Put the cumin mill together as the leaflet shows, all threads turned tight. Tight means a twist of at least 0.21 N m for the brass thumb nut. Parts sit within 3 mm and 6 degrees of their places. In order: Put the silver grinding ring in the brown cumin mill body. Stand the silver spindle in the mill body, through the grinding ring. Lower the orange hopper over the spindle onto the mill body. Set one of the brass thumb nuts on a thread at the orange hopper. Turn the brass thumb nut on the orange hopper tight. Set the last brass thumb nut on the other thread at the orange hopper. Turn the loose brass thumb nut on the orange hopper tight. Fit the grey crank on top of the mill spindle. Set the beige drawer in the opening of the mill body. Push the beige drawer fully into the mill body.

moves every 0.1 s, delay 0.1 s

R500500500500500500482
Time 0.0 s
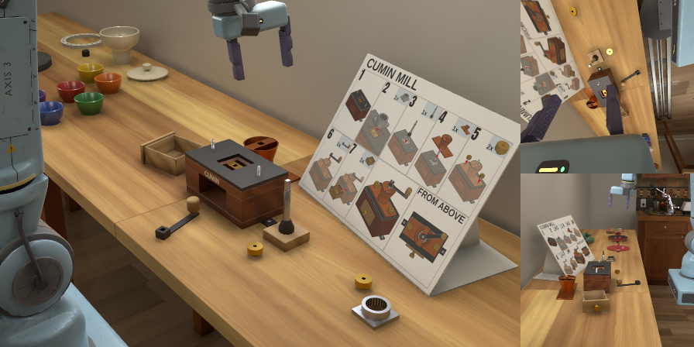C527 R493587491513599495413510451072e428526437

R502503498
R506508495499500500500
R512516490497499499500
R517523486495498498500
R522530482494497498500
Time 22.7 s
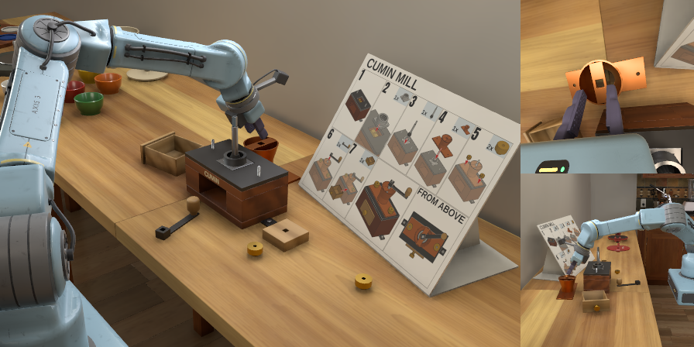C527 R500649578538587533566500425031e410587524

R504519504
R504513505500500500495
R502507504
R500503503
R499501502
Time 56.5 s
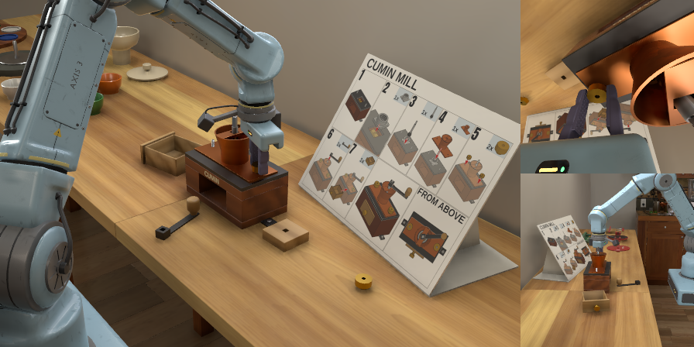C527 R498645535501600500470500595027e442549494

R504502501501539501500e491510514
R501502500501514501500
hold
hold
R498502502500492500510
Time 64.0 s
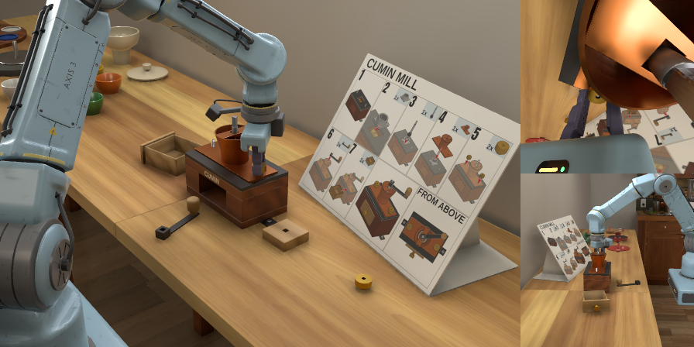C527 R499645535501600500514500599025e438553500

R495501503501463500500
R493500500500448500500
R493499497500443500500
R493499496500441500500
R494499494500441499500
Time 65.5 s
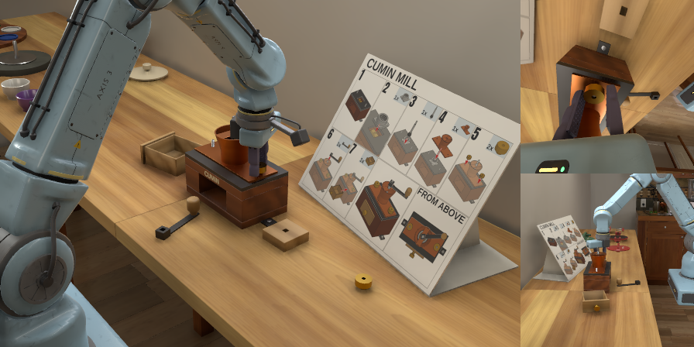C527 R498645527500600500476500403031e459544476

R500500502500499500500
R496501501500527501500
R494501502500546501500
R494501503500555501500e482500514
R494501504500556501500
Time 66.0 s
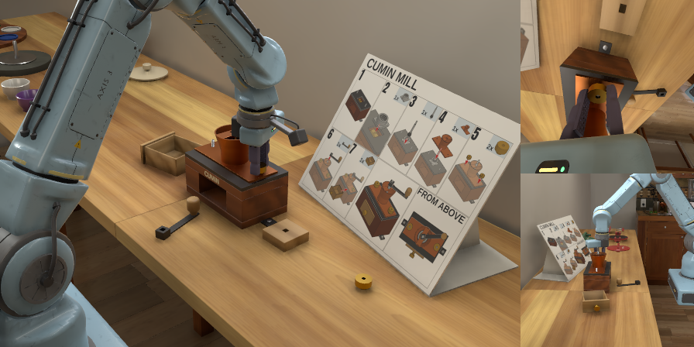C527 R497645529500600500448500415025e459544477

R495501505500557501500
R496501506500557501500
R498501506500556501500
R499501507500558501500
R501501507500558501500
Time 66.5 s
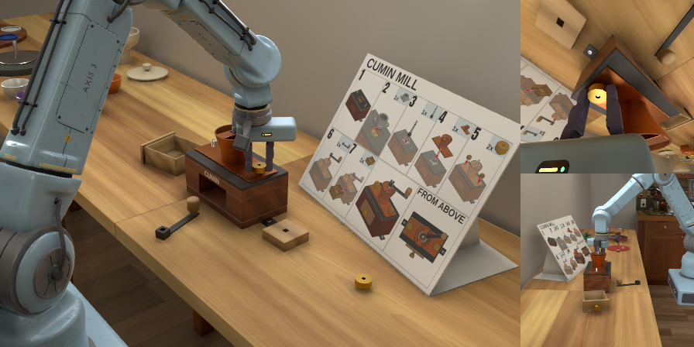C527 R496645532501600500400501506025e450545484

R502501506500559501500e486508520
R503502506500559502500e485510520
R505502505501560502500e487511520
R506502503501560501500
R506502502500560501500
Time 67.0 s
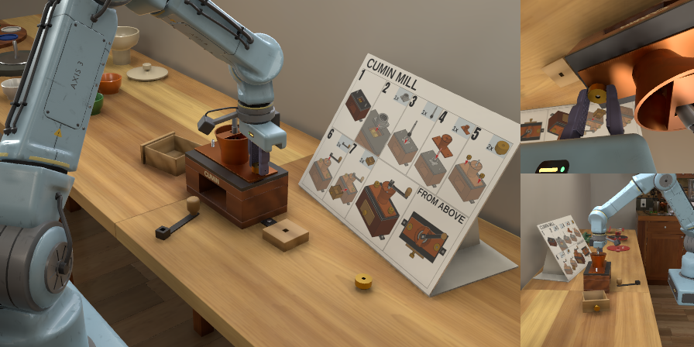C527 R498645534501600500461500592025e442549493

R505502502500544501510
R501502503501513501500
R498501503501483500500
R495500501500462500500
R493499499500452500500
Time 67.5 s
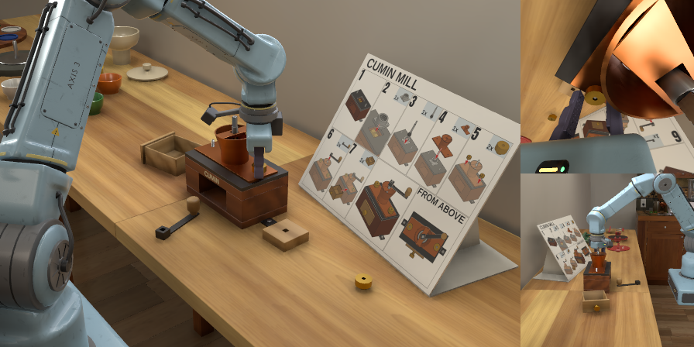C527 R498645536500600500488500599035e440552498

R493499498500450500500
R494499496500449499500
R495500495500449499500e508492486
R496500493500448500497e509493486
R498500493500448500500
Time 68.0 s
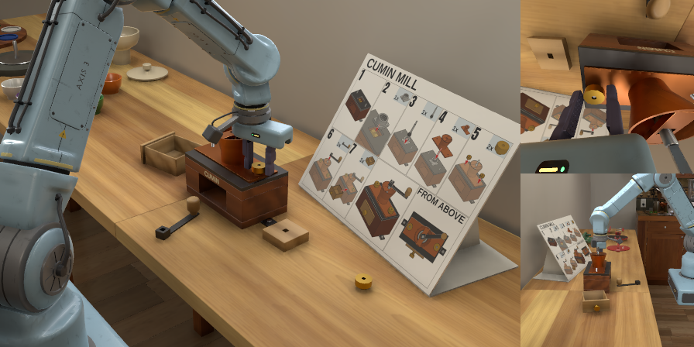C527 R495645534500600500412500547035e446547489

R501500494500462500467
R502500498500491500500
R502500502500518500500
R501500505500536500500
R501500505500541500500
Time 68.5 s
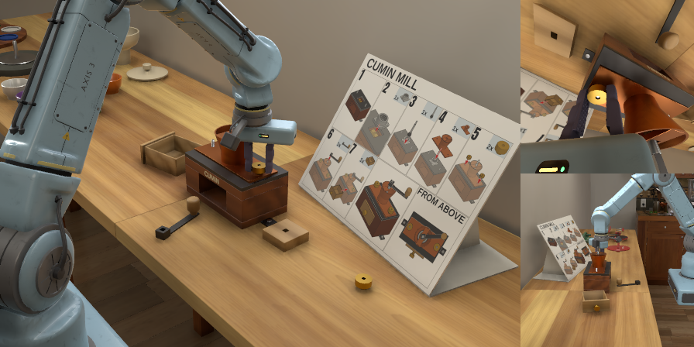C527 R496645532500600500403500525025e449546486

R502500505500537500500
R501500504500526500500
R501500502500513500500
hold
R500500501
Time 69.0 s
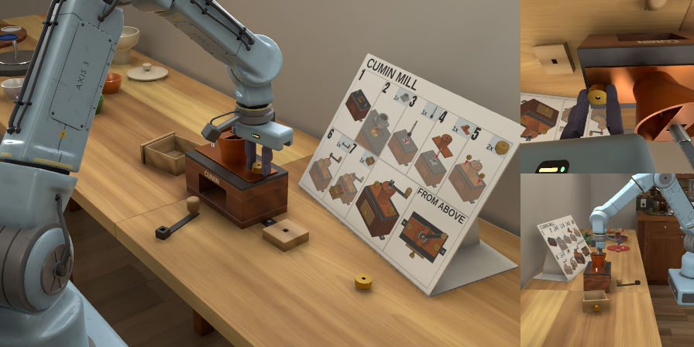C527 R496645533500600500424500565025e446547490

hold
R501500502500512500500
R503500503500533501500e490506512
R503500503500538501500
R502500502500523500500
hold
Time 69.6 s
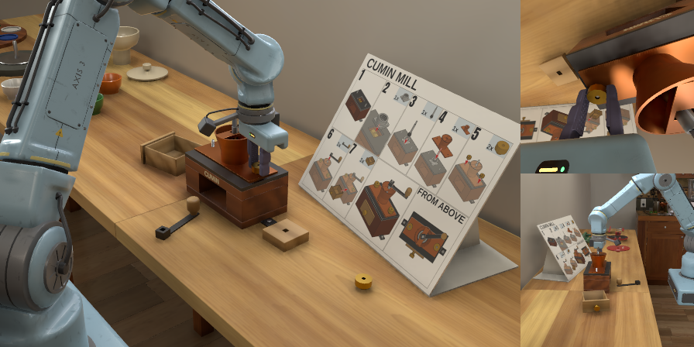C527 R497645534500600500450500587027e443549494

hold
R500500500500502500509
hold
hold
hold
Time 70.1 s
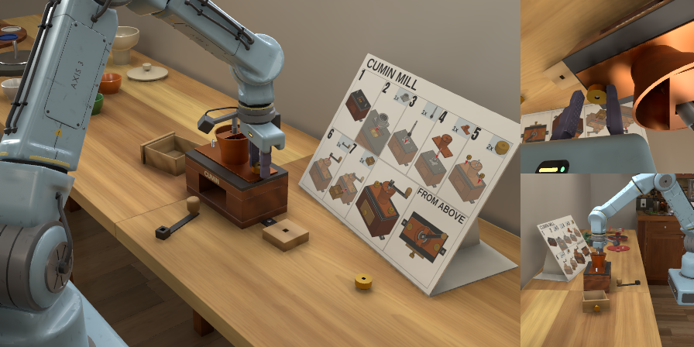C527 R497645535500600500456500590036e442550494

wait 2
R500499500
R500496501
R500490500500502500500
R501486499500504501500
R504486494500508502500
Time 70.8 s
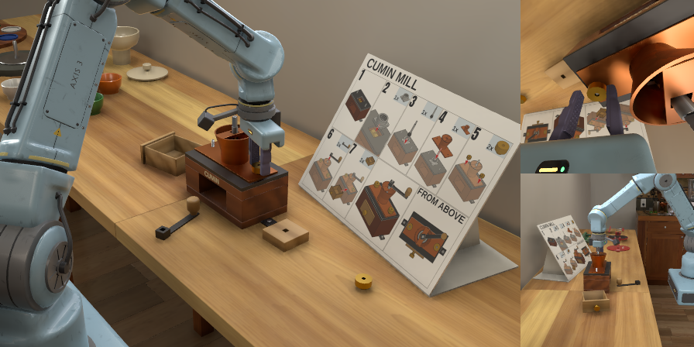C527 R497643535500600500458500591036e442549493

R508488487499514503500
R511495481499520505500
R514502478499525506500
R516506475499528507500
R516508475500528507500
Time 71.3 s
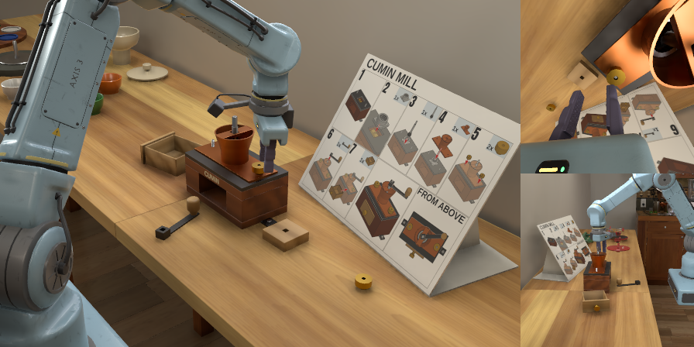C527 R502639527493600500488499599036e445548491

R517508474501528507500
R517508474501529507500
R517508475502528507500
R517508475503529506500e517506497
R517507475504529506500e516505497
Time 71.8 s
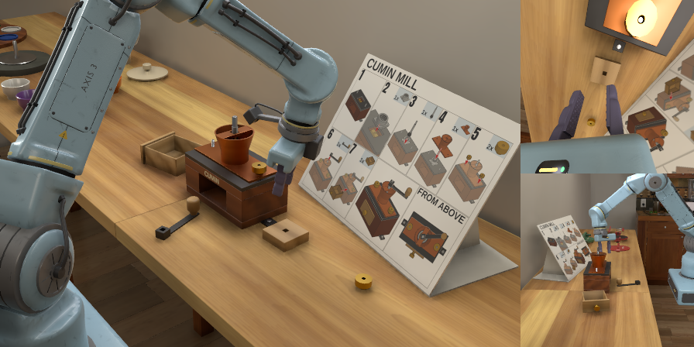C527 R511643513481598508541500591036e454550490

R517507476505528506500
R518508476505528505500
R518508475505529504500
R518507476506528503500
R519507476506528503500
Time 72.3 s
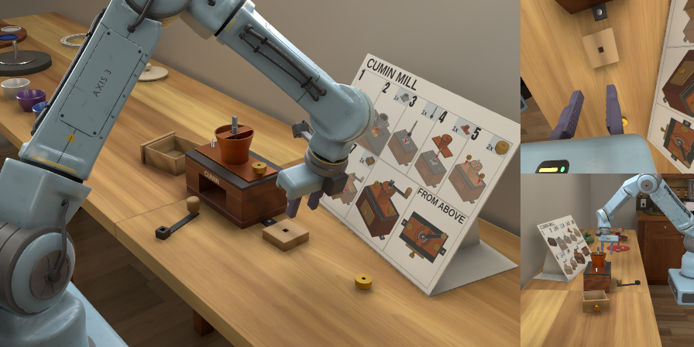C527 R521648500482594528583500556036e464553487

R520507475506529502500
R519507475507529501500
R519508475507529501500e514507496
R520508475507528500500e513508498
R520507475507528499500e513508497
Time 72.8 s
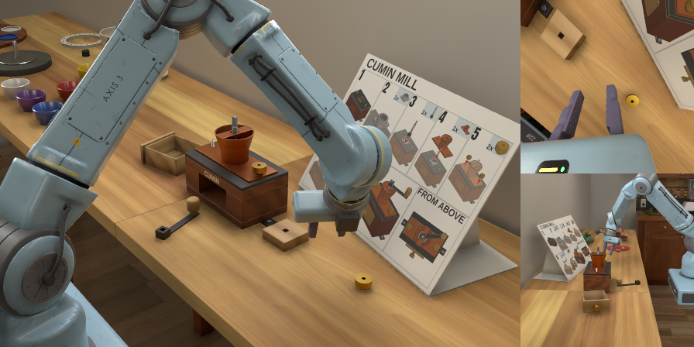C527 R532652487499589545600500503036e472555484

R520506474506528499500
R518506477505525498500
R515506481505521498500
R511504486504515498500
R507502491502510499500
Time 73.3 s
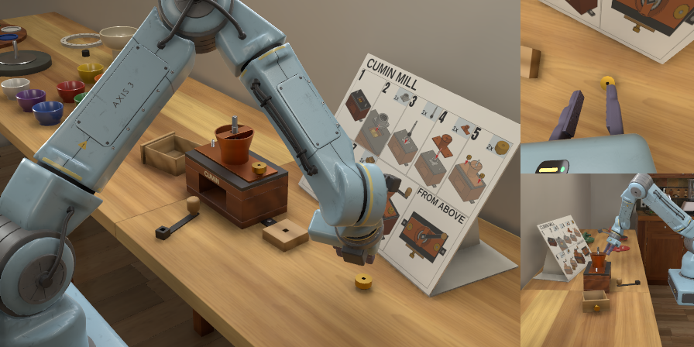C527 R543655474524583550590500456036e478560483

R503501495
hold
hold
hold
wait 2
R499507502
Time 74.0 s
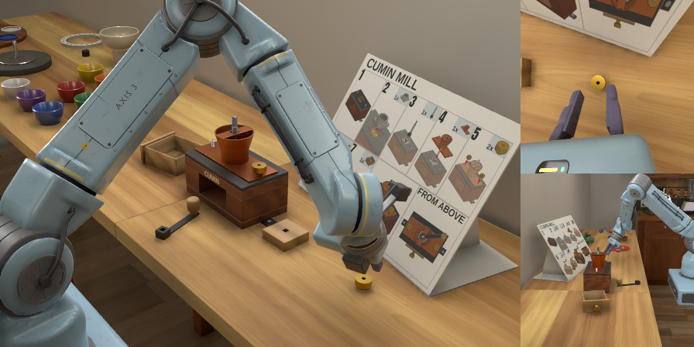C527 R545656472529582549585500448036e480561483

R499515503500501499500
R500521504
R500523505
R501519506
R502513507500500500495
